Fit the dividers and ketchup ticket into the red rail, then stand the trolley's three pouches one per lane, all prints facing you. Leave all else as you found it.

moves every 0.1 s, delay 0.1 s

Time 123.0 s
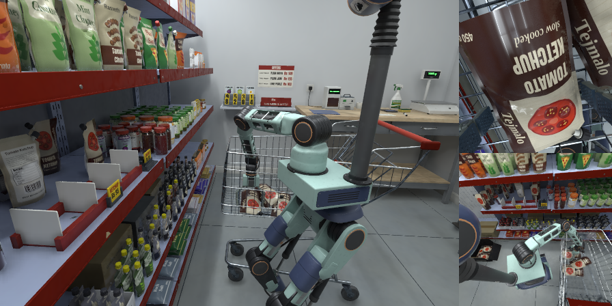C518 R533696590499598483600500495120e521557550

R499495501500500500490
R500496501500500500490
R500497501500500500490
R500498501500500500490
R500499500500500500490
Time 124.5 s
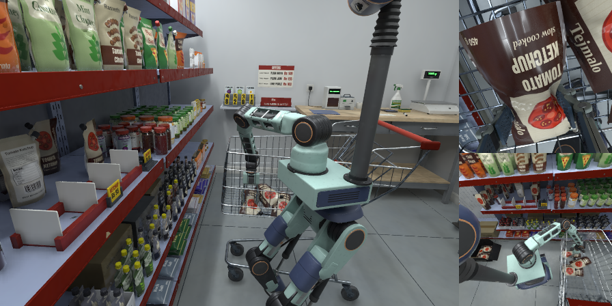C518 R533693591499599483600500495061e520555549

hold
hold
hold
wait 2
R500493501
R500482502
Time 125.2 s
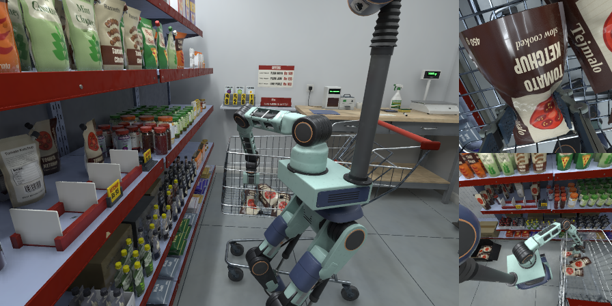C518 R533692591499599483600500495057e520553549

R500471503
R501462504e494473493
R501457504e494471492
R500451504
R500445505
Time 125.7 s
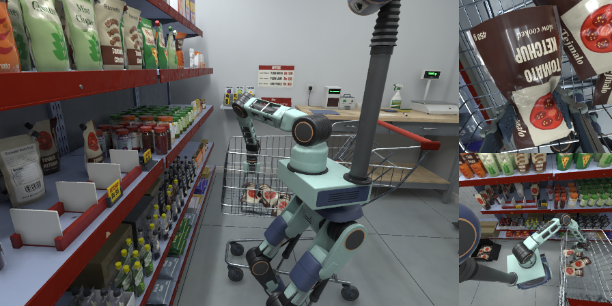C518 R534668593498599483600501495056e519538546

R500440506
R501437506
R501434507
R501433507e503466484
R500434506
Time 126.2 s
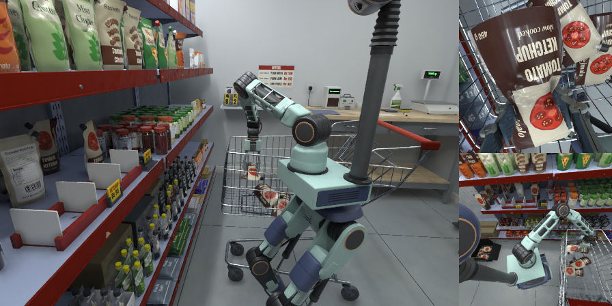C518 R534637597498599483600501495056e520516538

R500435506
R501433507
R501434507499500500500
R499435505499499499500e507479488
R493438497499495495500
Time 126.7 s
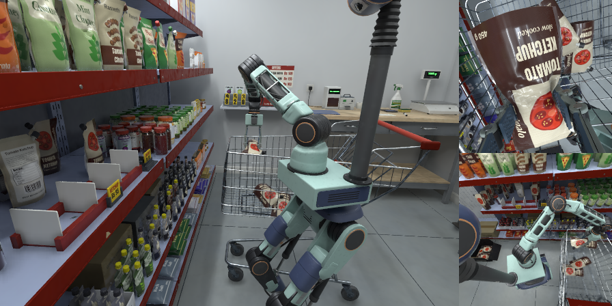C518 R534601600499598482600500495056e524500530

R484445484499489489500
R474458470499481483500
R467472459498476478500
R464480453498474476500
R465483452499473476500e469508445
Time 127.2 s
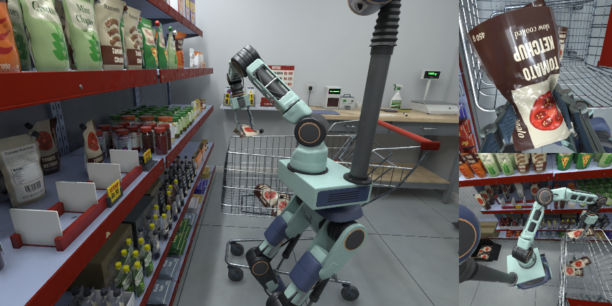C518 R519580584536592486590469530056e513496509

R468484451499472477500e474508442
R469484450499472479500
R470484451500472480500
R472484450500471480500
R473485449501471481500
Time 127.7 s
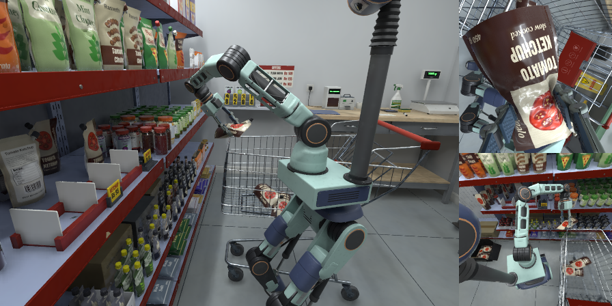C518 R500570554571567521537440571056e504498477

R474486449501470482500
R476486449501470482500e512502441
R478486449501470483500
R478486449502469484500
R479487449502469484500
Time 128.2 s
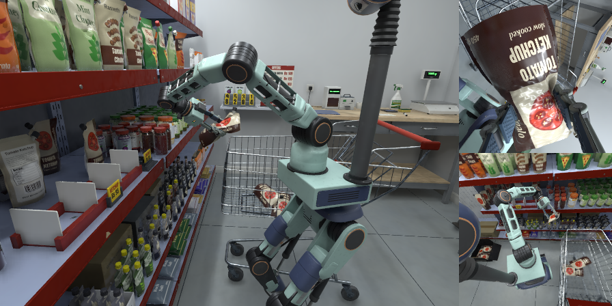C518 R487563526564543564472436572056e512497446

R480488450503469485500
R481489451503469485500
R482489452503469486500
R481490454504469487500
R481490455504468487500
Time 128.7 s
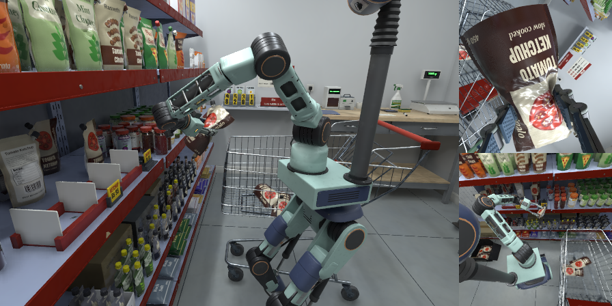C518 R477558502529527592425447539056e531493427

R481491457504468487500e539489485
R480492457505467488500
R479493458505467489500
R476494459505467490500
R475494461505468491500
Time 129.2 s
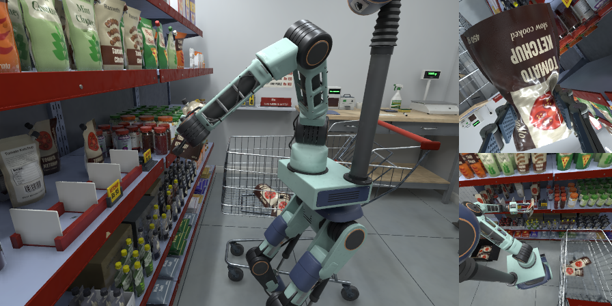C518 R465554478473518595408466481056e551486423

R472495462506467491500
R470496462506466491500
R466497461506466492500
R463498461506466494500
R460499462506467495500
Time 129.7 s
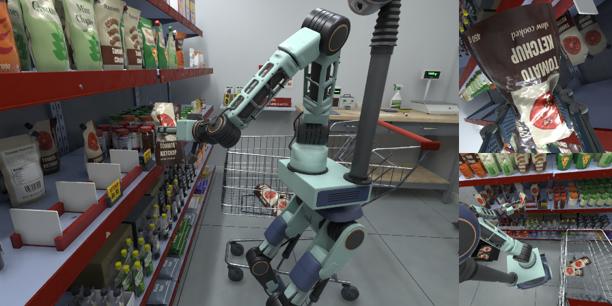C518 R447552457425517563434485426056e560478429

R459500463506468495500e499495508
R460500467505471496500
R464500471504475497500
R468500476503479498500
R473500480503483499500
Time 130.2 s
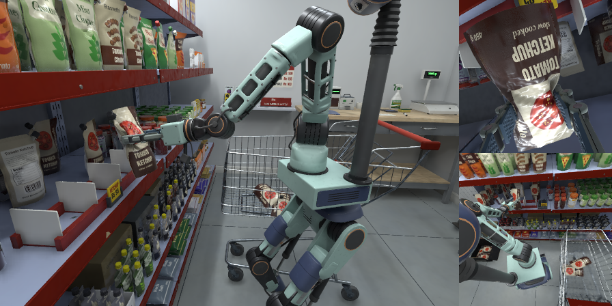C518 R426554439404520521478497402056e556477433

R480498486502487499500
R485497491501491499500
R492497497500495500500
R497498500
hold
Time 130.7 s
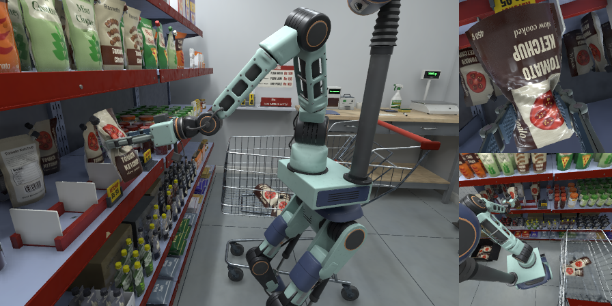C518 R419554435403521507493500400056e551477436

hold
hold
hold
R500498500
R500497500
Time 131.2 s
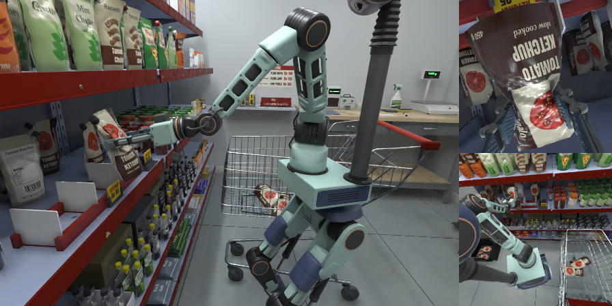C518 R419554435403521507493500400056e551477436

hold
hold
hold
hold
hold
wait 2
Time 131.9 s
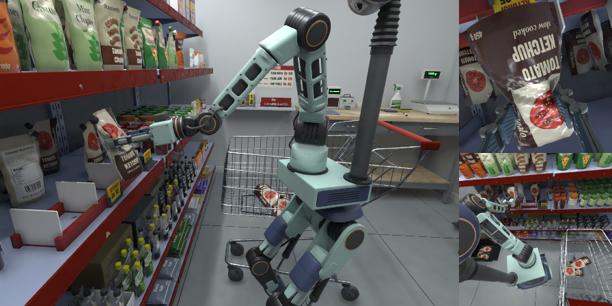C518 R419553435403521507493500400056e551477436

hold
R499499500500500502500
R488501499501500507500
R475503498501500512500
R465505497501500517500
R461507497501499520500e458553463
